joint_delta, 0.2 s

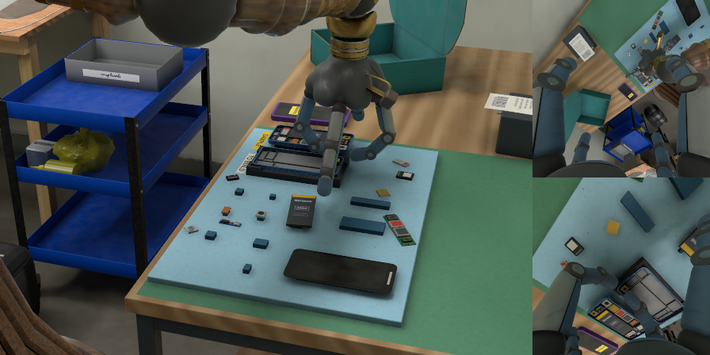R joints 4 83 -100 79 84 -79 -100, 668 148 35, 0 0 -100, -100 6 0, 23, tips 0 -22 163, 146 0 158, 0 21 163, -146 0 158. L joints -38 110 78 82 -109 -104 42, 738 285 449, 0 0 -100, 0 -100 0, 195, tips 0 110 179, 110 0 179, 0 -110 179, -110 0 179. Torso joints 337. Camera 794 -1040 629, -19 86 -47, 98 22 1

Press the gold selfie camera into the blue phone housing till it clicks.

R494503494481507507487501t500500500i500500500m500501500r500500500
